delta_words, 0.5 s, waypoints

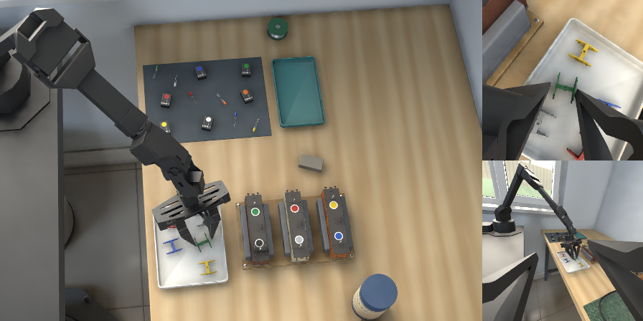R -224 1182 161, 31 12 94, 89 -38 -24, 66. L -27 1423 440, 20 89 -40, -90 1 -43, 34. Camera 1439, 3 92 39, 100 -4 0

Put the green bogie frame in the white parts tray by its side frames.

R right 0 tipaway 0 L up 24 tipaway 0 close 1
